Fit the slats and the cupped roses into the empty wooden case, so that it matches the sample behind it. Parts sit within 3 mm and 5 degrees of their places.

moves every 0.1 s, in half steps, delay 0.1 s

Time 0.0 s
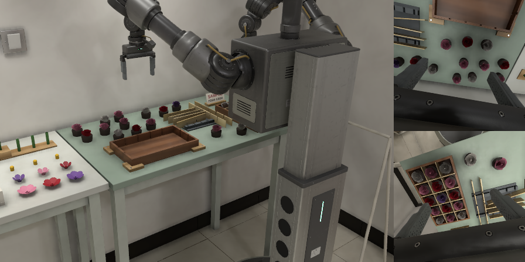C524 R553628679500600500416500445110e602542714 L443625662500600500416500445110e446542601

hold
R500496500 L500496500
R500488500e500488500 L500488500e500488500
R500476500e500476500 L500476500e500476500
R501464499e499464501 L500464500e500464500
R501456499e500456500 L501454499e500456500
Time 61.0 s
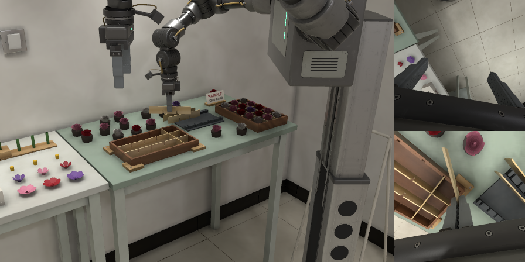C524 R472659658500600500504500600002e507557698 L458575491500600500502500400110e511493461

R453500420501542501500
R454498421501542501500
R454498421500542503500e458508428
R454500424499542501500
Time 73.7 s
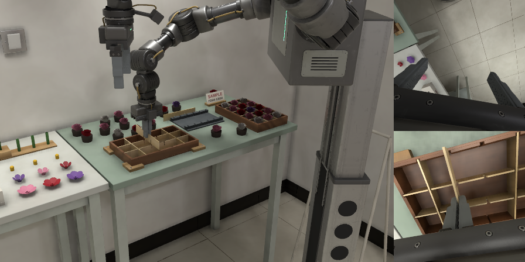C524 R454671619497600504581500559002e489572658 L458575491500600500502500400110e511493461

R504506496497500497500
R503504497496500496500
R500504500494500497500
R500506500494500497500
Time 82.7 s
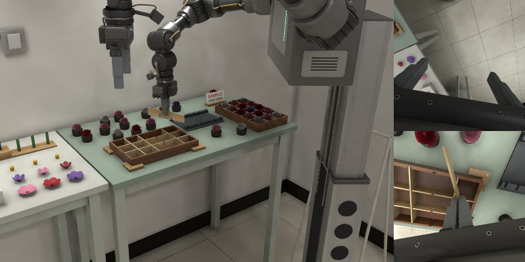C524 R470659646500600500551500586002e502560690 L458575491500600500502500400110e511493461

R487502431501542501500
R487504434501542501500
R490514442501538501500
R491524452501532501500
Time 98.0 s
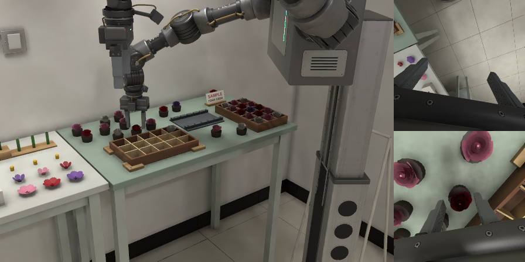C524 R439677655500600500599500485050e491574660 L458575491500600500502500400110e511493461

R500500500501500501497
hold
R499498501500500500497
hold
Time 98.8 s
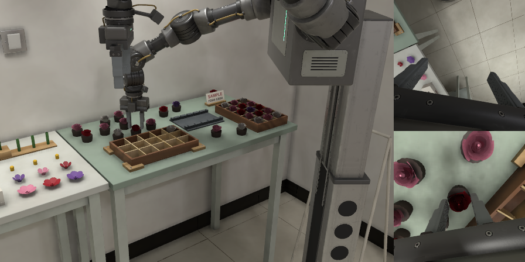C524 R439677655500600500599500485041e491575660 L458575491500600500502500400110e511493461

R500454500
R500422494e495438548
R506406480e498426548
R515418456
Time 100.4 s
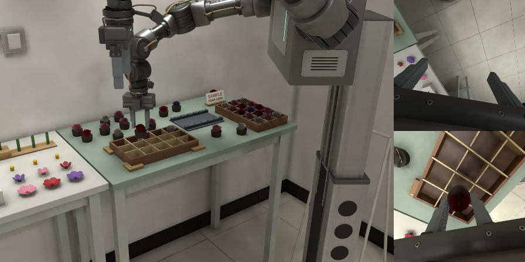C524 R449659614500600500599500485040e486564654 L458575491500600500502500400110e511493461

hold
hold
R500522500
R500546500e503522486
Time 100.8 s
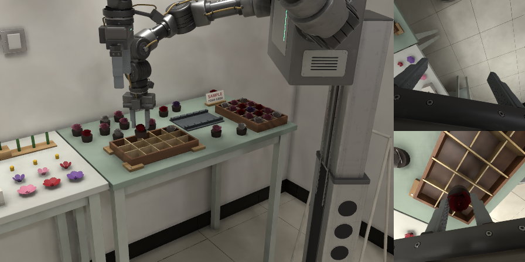C524 R449659614500600500599500485040e486564655 L458575491500600500502500400110e511493461

R501564501
R500562500
R503554500
R501542499
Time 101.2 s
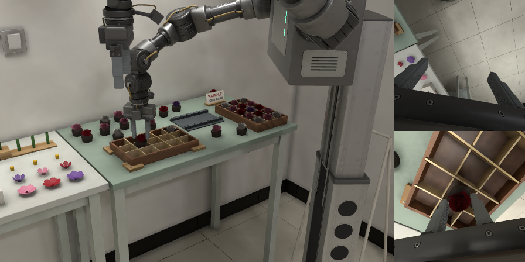C524 R449671614500600500599500485040e487570651 L458575491500600500502500400110e511493461

R500524500
R500512500500500500508
hold
hold
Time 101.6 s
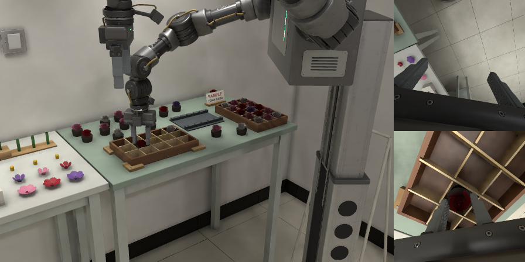C524 R449675614500600500599500485041e488574649 L458575491500600500502500400110e511493461

hold
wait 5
R501498501
hold
hold
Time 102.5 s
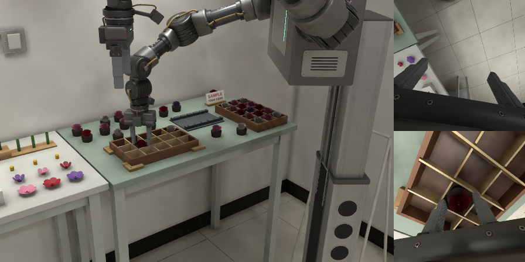C524 R449675614500600500599500485048e488574649 L458575491500600500502500400110e511493461

hold
R500466500
R501434507500500500510
R503420537
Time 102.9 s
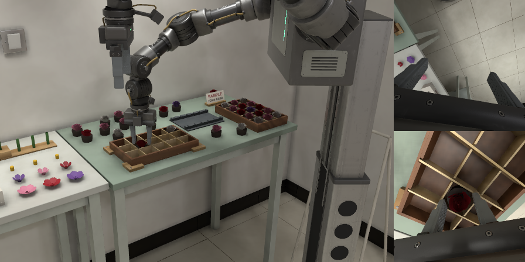C524 R450674614500600500599500485048e488573650 L458575491500600500502500400110e511493461

R510436572
R513464600e518466593
R516490614e526478593
R516506620
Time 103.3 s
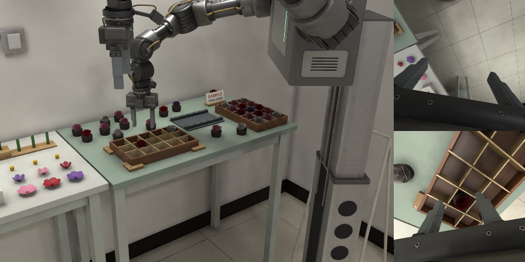C524 R451661625500600500599500485058e489565664 L458575491500600500502500400110e511493461

R515508619
R516508617
R516508617
R518508619
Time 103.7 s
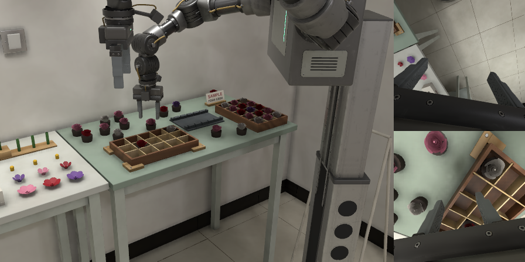C524 R454662648500600500599500485058e496563681 L458575491500600500502500400110e511493461

R515506619
R515506619e539488555
R515506619
R515506619
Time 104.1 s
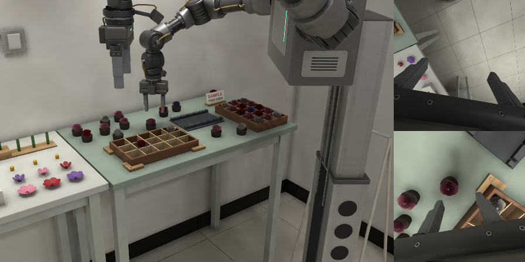C524 R458664671500600500599500485058e504562693 L458575491500600500502500400110e511493461

R515508616
R518508619
R516506614
R513504600
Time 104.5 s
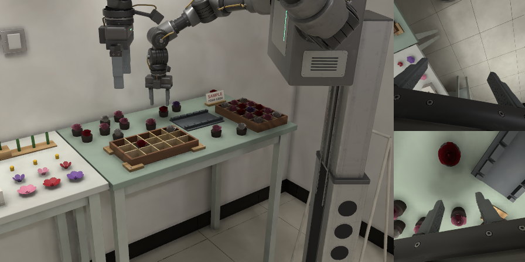C524 R461665695500600500599500485058e511561700 L458575491500600500502500400110e511493461

R509504576
R505502544
R503502517
hold
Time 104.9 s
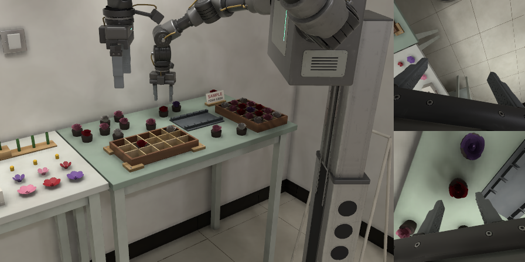C524 R463666710500600500599500485058e514562703 L458575491500600500502500400110e511493461

R501500499
hold
R500512500500500500497
R499534501
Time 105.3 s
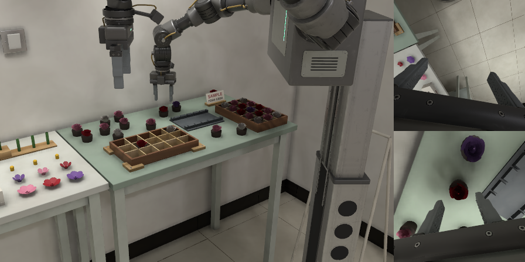C524 R463666711500600500599500485058e514562703 L458575491500600500502500400110e511493461

R500550500500500500497
R499550499
R499538499501500501497
R500520500
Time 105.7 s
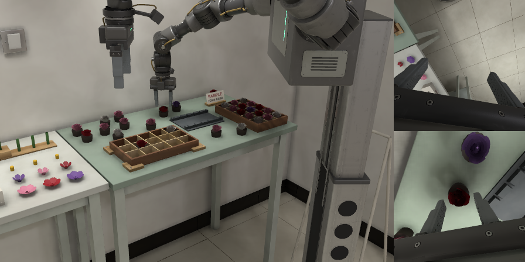C524 R463674711501600500599499485052e512568699 L458575491500600500502500400110e511493461

R501508501500500500497
hold
R500500500500500500497
hold
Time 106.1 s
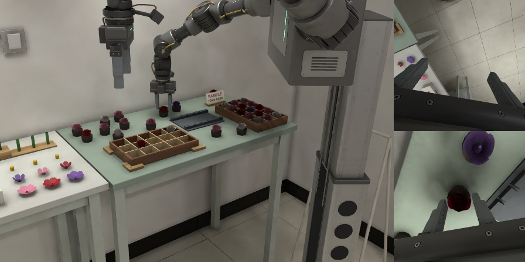C524 R463677711500600500599500485046e511570698 L458575491500600500502500400110e511493461

R499498499500500500497
hold
R500494500500500500497
R501468501
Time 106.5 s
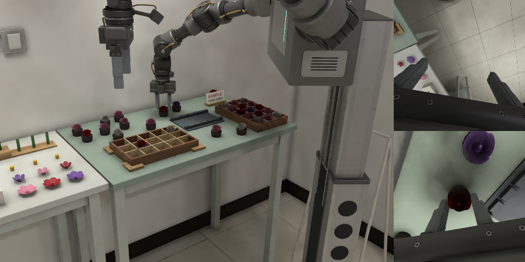C524 R463677711500600500599500485041e511570698 L458575491500600500502500400110e511493461

R500436497e514448531
R498410484e514428537
R498406465
R492428434
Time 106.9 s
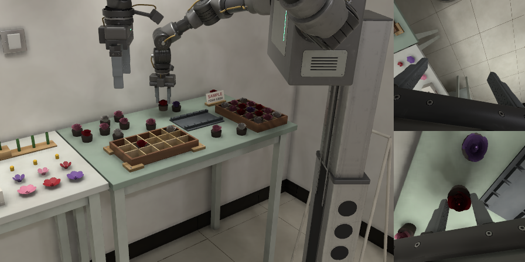C524 R463667710500600500599500485041e513562702 L458575491500600500502500400110e511493461

R488462407
R485488390
R484500383
R484504383
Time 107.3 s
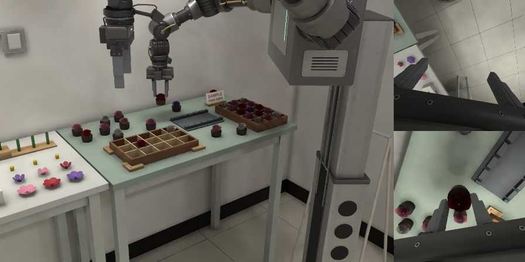C524 R461657694500600500599500485041e512556703 L458575491500600500502500400110e511493461

R486504386
R486502383e456506448
R486504386
R485504384
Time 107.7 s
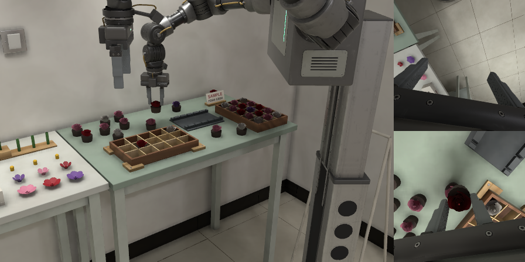C524 R458658672500600500599500485041e505558695 L458575491500600500502500400110e511493461

R485504384
R485502384
R485502390
R489502402
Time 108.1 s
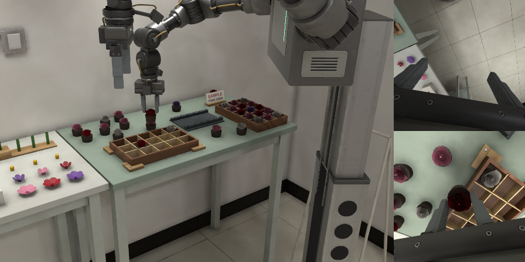C524 R454658650500600500599500485041e496560682 L458575491500600500502500400110e511493461

R491502424
R495502456
hold
R500500500
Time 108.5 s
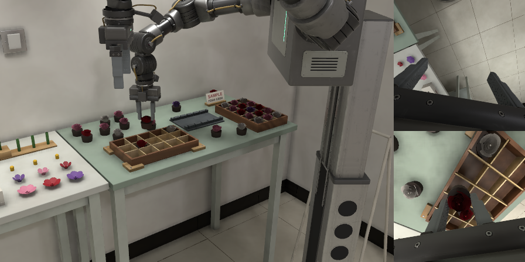C524 R452659634500600500599500485041e491563671 L458575491500600500502500400110e511493461

hold
hold
R500522500e500506494
R500546500
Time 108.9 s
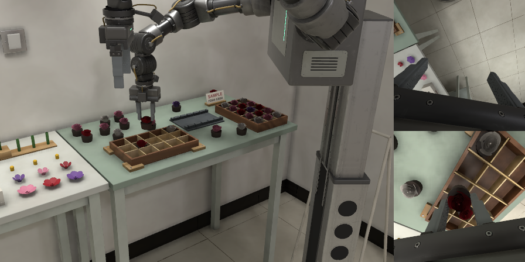C524 R452659634500600500599500485041e491563671 L458575491500600500502500400110e511493461

R501564501
R501564501
R501556501
R501542501
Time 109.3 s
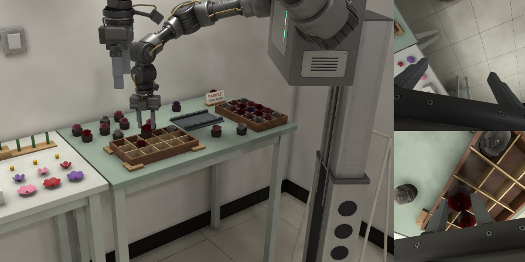C524 R452669634500600500599500485041e491568668 L458575491500600500502500400110e511493461

R500524500
R501510499499500501507
hold
R500502500
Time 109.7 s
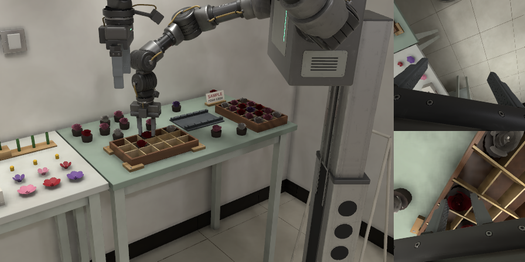C524 R452675634500600500599500485043e492572666 L458575491500600500502500400110e511493461

hold
hold
hold
R501466501
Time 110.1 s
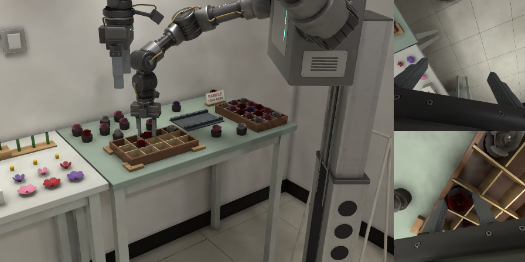C524 R452676634500600499599500485048e492572666 L458575491500600500502500400110e511493461

R503434508503500500510
R507420535501500501500
R517434568
R525464597e535466585
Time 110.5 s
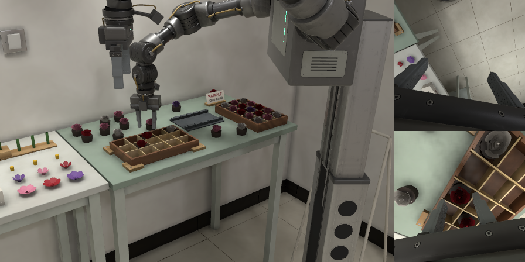C524 R453666636499600501599501485049e492566671 L458576491500600500502500400110e511493461

R529490610e540476582
R532506619
R529508616
R529506616
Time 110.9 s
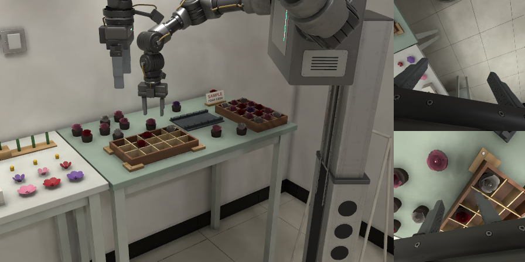C524 R458662656500600500599500485058e500561687 L458576491500600500502500400110e511493461

R529508613
R531508614
R531508614
R529508616
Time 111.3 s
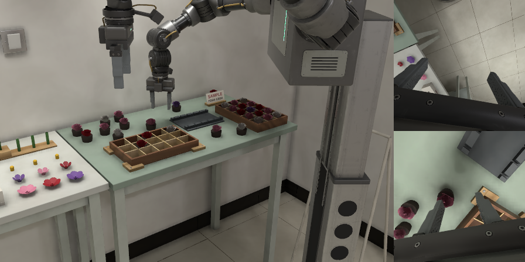C524 R464663678500600500599500485058e510560700 L458575491500600500502500400110e511493461

R531506617e541492541
R529506616e534490534
R529506616
R529506613500500500500
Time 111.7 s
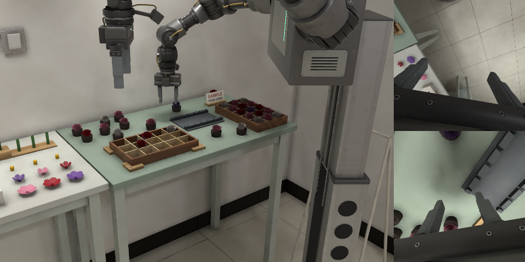C524 R470665701500600500599500485058e519559708 L458575491500600500502500400110e511493461

R528506612
R525506597
R519504575
R512502542
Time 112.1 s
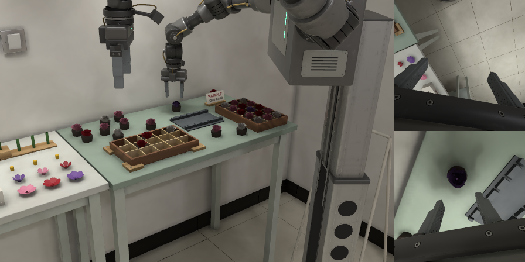C524 R476666722500600500599500485058e524559712 L458575491500600500502500400110e511493461

R504500518
hold
hold
hold
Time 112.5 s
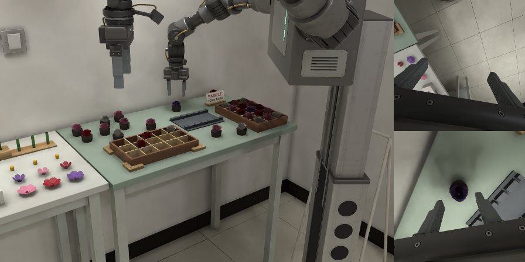C524 R477666728500600500599500485058e525560712 L458575491500600500502500400110e511493461

hold
R499522499500500500497
R499544499
R499556499
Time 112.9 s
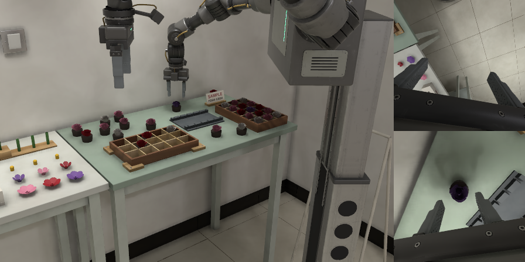C524 R477669728500600500599500485055e525561712 L458575491500600500502500400110e511493461

R497546500500500500497
R499530499
R501512501500500500497
hold
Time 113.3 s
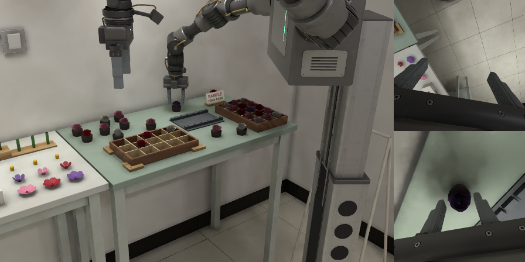C524 R477677728500600500599500485049e521568708 L458575491500600500502500400110e511493461

R500500500501500501497
hold
R500500500500500500497
hold
